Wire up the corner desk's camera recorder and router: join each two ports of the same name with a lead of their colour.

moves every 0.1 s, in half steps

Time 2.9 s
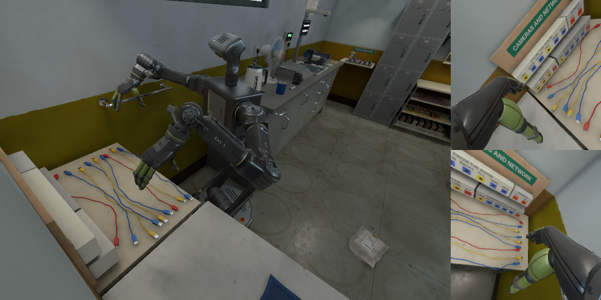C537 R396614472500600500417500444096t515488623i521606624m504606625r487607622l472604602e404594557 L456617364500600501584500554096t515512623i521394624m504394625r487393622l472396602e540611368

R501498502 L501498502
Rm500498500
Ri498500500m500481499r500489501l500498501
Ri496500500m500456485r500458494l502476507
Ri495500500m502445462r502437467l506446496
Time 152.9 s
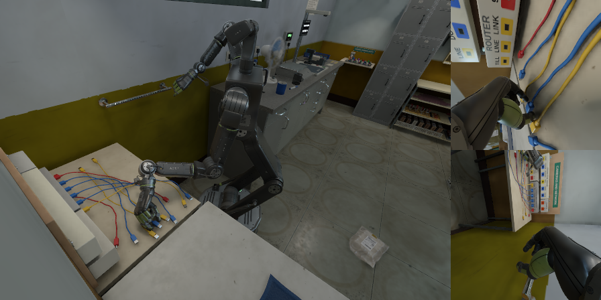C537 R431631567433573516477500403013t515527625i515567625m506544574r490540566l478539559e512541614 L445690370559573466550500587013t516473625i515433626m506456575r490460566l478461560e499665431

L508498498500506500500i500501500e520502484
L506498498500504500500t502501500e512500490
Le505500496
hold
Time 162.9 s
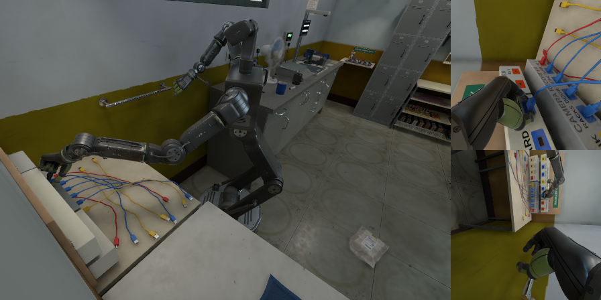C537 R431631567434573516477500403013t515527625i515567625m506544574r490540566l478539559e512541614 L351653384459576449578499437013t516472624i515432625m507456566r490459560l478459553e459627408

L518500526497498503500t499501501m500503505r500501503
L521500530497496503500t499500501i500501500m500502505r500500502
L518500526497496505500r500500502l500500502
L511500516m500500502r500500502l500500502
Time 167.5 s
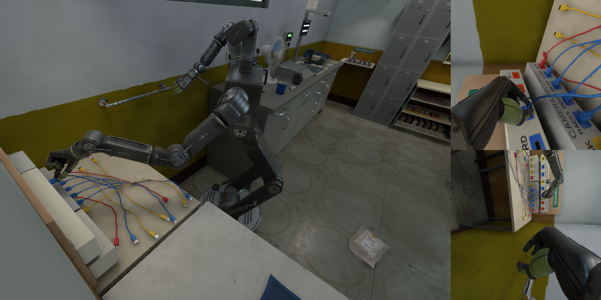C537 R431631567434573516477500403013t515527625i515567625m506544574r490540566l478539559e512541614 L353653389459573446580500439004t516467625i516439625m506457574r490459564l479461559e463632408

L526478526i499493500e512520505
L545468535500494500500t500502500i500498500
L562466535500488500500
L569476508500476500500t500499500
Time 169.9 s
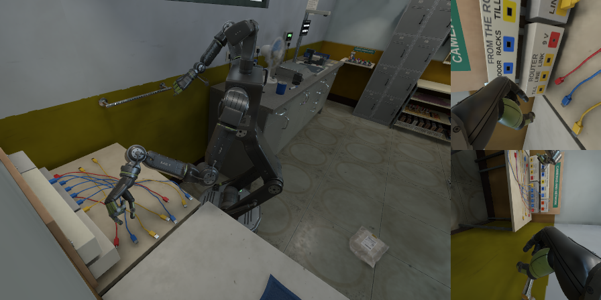C537 R431631567434573516477500403013t515527625i515567625m506544574r490540566l478539559e512541614 L428665354544573448576500565013t515473625i515433625m506457575r490459565l478461559e493655409

L500592500500488500500
L500570500498492501500
L500546500498496501500
L502522501
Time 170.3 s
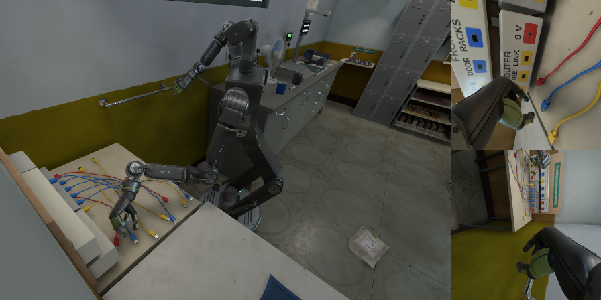C537 R431631567434573516477500403013t515527625i515567625m506544574r490540566l478539559e512541614 L428681354548573451571500570013t515473625i515433625m506457575r490459565l478461559e494657413

hold
hold
hold
L502514499501498502500
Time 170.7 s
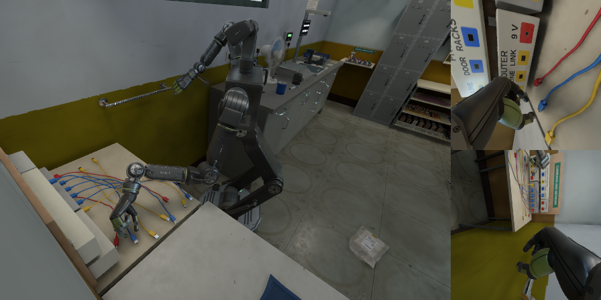C537 R431631567434573516477500403013t515527625i515567625m506544574r490540566l478539559e512541614 L428682354548573451571500570013t515473625i515433625m506457575r490459565l478461559e494658413

L502530499501496502500
L502532501
L502524501
L502520501
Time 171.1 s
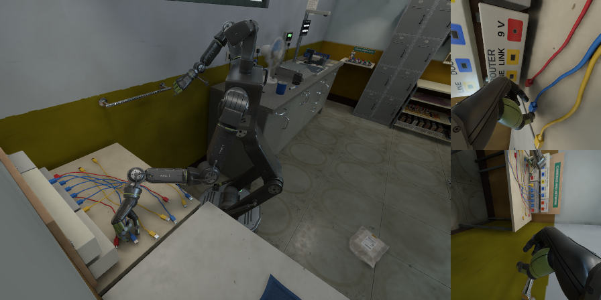C537 R431631567434573516477500403013t515527625i515567625m506544574r490540566l478539559e512541614 L428689354548573452570500571013t515473625i515433625m506457575r490459565l478461559e495658414

L502516499
L502510499
hold
hold
L500502500
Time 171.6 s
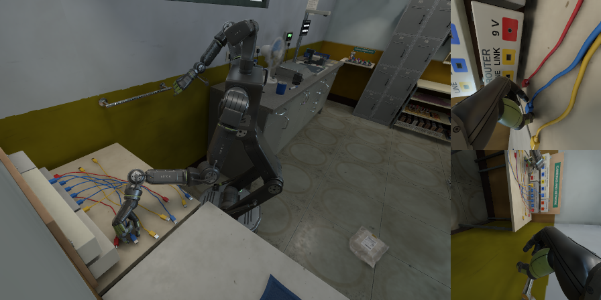C537 R431631567434573516477500403013t515527625i515567625m506544574r490540566l478539559e512541614 L428691354548573452570500571013t514473624i515433625m506457575r490459565l478461559e495659415

L500506500t502500500
hold
Lt503499500
hold
L502504501502500499500
Lt504499500
L502504499t503494500i500505500
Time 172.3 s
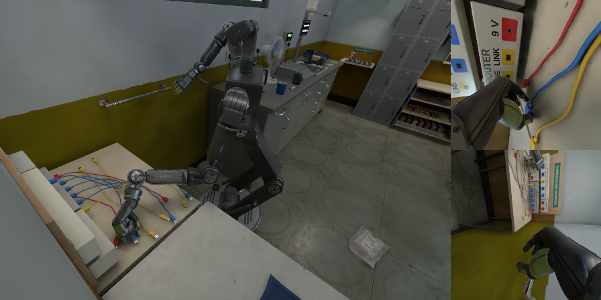C537 R431631567433573516477500403013t515527625i515567625m506544574r490540566l478539559e512541614 L428691354549573452570500571013t513473624i515433625m506457575r490459565l478461559e494658415

L504500499t502494500
L504496499i501506500
L504496499t501494500i501506500
Lt501495500i501506500
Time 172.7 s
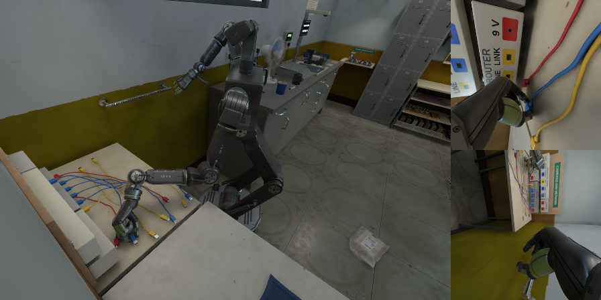C537 R431631567434573516477500403013t515527625i515567625m506544574r490540566l478539559e512541614 L428691354549573452570500571005t515467625i516439626m506457575r490459565l478461559e495659415

Lt500499499i500502499
L502494499t501487495i502514494m500500498r500500499l501500499
L502478501500502500500t503475489i505525488m500500497r500500497l501500497
L505454505500506500500t503479492i504520492m500500497
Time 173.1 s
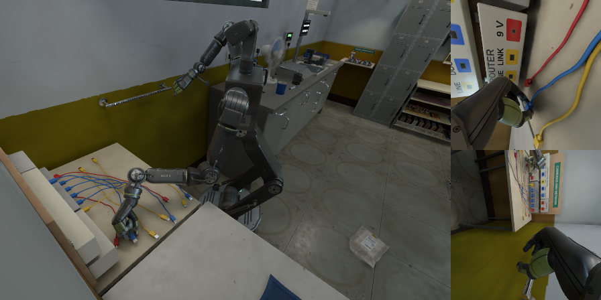C537 R431631567434573516477500403013t515527625i515567625m506544574r490540566l478539559e512541614 L428688354548573452571500570002t515466624i516441625m507456572r490459564l479461558e495658415

L514430513500516500500t502485495i503514495m500500497r500500497l501500497
L520410521500528500500i502514495m500500497r500500497l501499497e543500475
L524400526500534500500t502484495i501516494m500500497e545496469
L523398529500536500500t502480493i502520492m500500497r500500497l500500498
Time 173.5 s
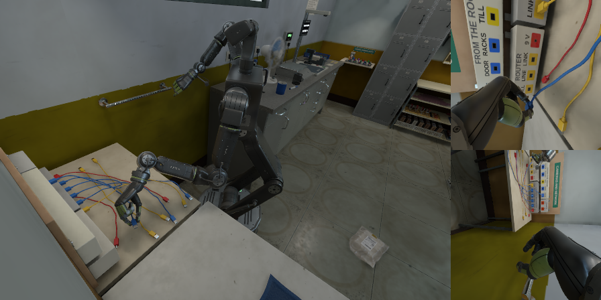C537 R431631567433573516477500403013t515527625i515567625m506544574r490540566l478539559e512541614 L432668358536573443584500554002t515466624i516441625m507456569r491460560l480460554e503658410

L509408533500536500500t503477491i504523490m500500497l500500498
L493424533499536498500t504474489i505526488m500500497r499499497
L470444535499538498500t505471487i506528486m500500497l500499498
L452462536500538500500t505468484i506531483m500500497
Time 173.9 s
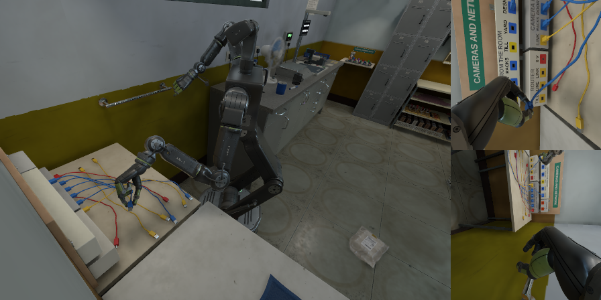C537 R431631567434573516477500403013t515527625i515567625m506544574r490540566l478539559e512541614 L427654366519573434596500527002t515465624i516441625m507456565r490459557l479460552e505656405

L436474539500536500500t504475489i505525488r500499498l500499499
L428484541500536500500t502483494i503518493m500499498l500499499
L426486541500538500500t502485495i502516494r500499499
L426486539501538502500t503481493i504519492r500498499l500499499
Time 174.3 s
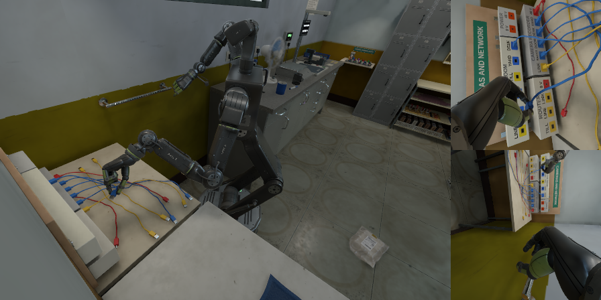C537 R431631567434573516477500403013t515527625i515567625m506544574r490540566l478539559e512541614 L410650374500573432600499499003t515466624i516441625m507455563r490458556l478459551e498653403

L426486539501538502500t503477491i504523490l500499500
L426486539500538500500t504474489i505526488
L426486539500536500500t505471487i503529485
L426486539501536502500t507468485i504531483
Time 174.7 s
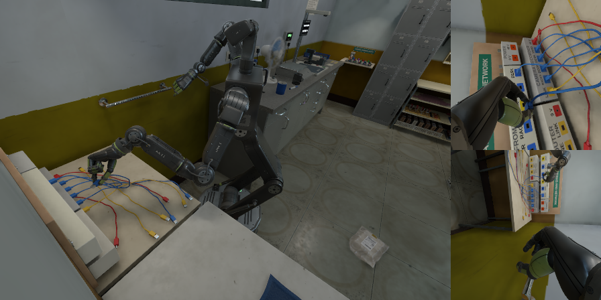C537 R431631567434573516477500403013t515527625i515567625m506544574r490540566l478539559e512541614 L392648383481573434596499472002t514465624i516442625m507455563r490457555l478458551e489648401

L425486538501538502500
L428492531501538502500
L434508510501536502500
L445526488502530501500
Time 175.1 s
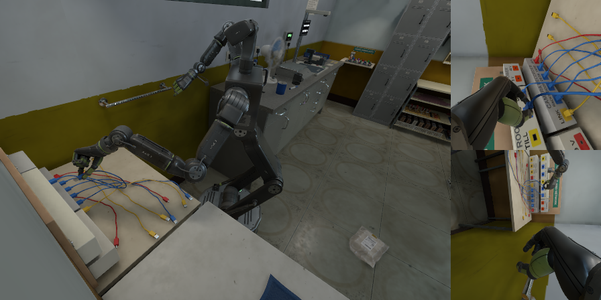C537 R431631567434573516477500403013t515527625i515567625m506544574r490540566l478539559e512541614 L376648388464573442585500447002t514465624i516442625m507455563r490457555l478458551e481643400

L461532478502522501500
L478528475501514502500
L491516484500508500500
Lt506475489i505524489
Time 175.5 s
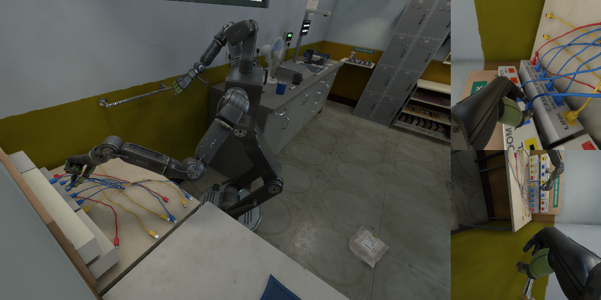C537 R431631567434573516477500403013t515527625i515567625m506544574r490540566l478539559e512541614 L371654384459573446580500439002t514465624i516442625m507455563r490457555l478458551e479640398

Lt505482494i503517494m500499499l500500499
Lt504486495i502514495
hold
Lm500500501l501500501
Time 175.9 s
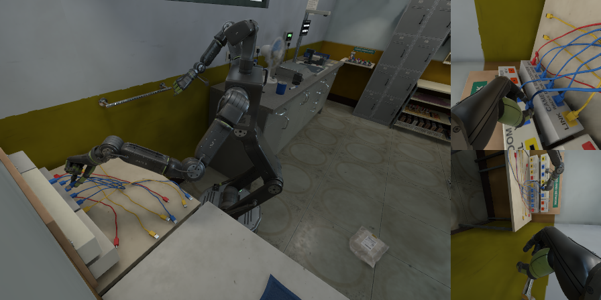C537 R431631567434573516477500403013t515527625i515567625m506544574r490540566l478539559e512541614 L371654384459573446580500439003t517466624i516441625m507454562r490456555l478458550e479640398

hold
L502496499
L495494489500502500500t501486495
L488492479499504498500
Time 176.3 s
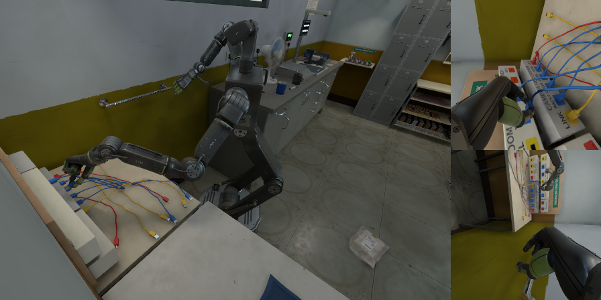C537 R431631567434573516477500403013t515527625i515567625m506544574r490540566l478539559e512541614 L370653382459573446579500439003t517466624i516441625m507454563r490456555l478458551e478639398

L485492475499504498500
L488494479
L494494487500502500500
Lt500486495i503515494
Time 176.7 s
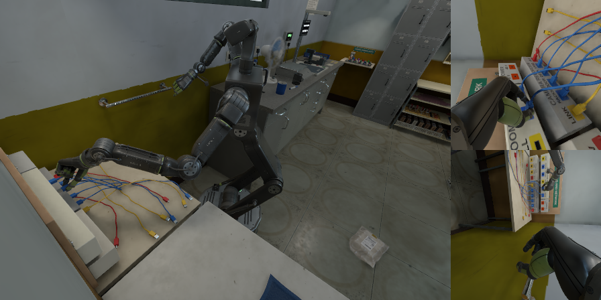C537 R431631567434573516477500403013t515527625i515567625m506544574r490540566l478539559e512541614 L367653378458574447578499437003t516466624i516441625m507454563r490456555l478458551e475636397

hold
hold
L502498501
hold
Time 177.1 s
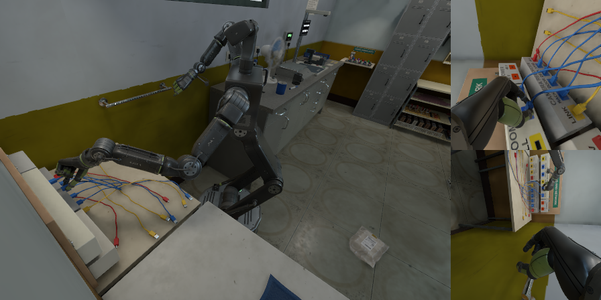C537 R431631567434573516477500403013t515527625i515567625m506544574r490540566l478539559e512541614 L367653378458574447578499437003t515466623i517441625m507454563r490456555l478458551e476636397

L500500500
L497500497
L496500495
L496498495
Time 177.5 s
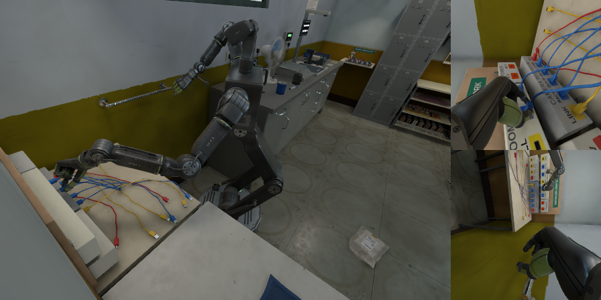C537 R431631567434573516477500403013t515527625i515567625m506544574r490540566l478539559e512541614 L367653377458574447578499437003t515466623i517441625m507454563r490456555l478458551e475635397

L496496495
L496496493
L498496494
Lt502484495i502516494
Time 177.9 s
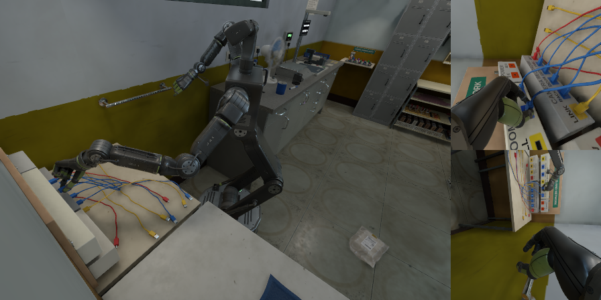C537 R431631567433573516477500403013t515527625i515567625m506544574r490540566l478539559e512541614 L366653377458574447578499437003t516466624i517441625m507454563r490456555l478458551e474634397

Lt502480493i503520492
Lt502477491i503523490
Lt502474489i503526488
Lt502471487i502529485
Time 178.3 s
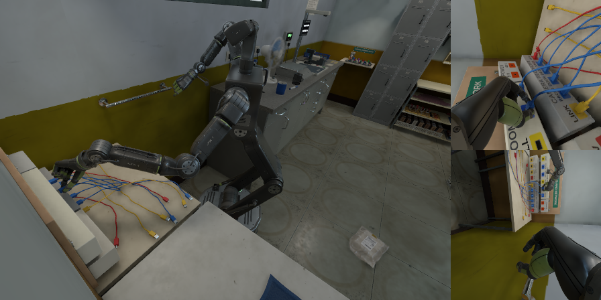C537 R431631567433573516477500403013t515527625i515567625m506544574r490540566l478539559e512541614 L366653377458574447578499437003t517466624i519442625m507454563r490456555l478458551e474634397

Lt503468485i503531483
hold
hold
L500496494502500499500
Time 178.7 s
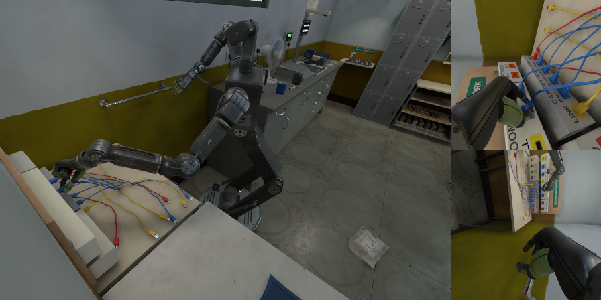C537 R431631567434573516477500403013t515527625i515567625m506544574r490540566l478539559e512541614 L366653377458574447577499437003t516465624i516442625m507454563r490456555l478458551e474634397

L500496492501500498500t503467484i506532483
L499496488496506495500
L498496484493512491500
L497496482491514490500
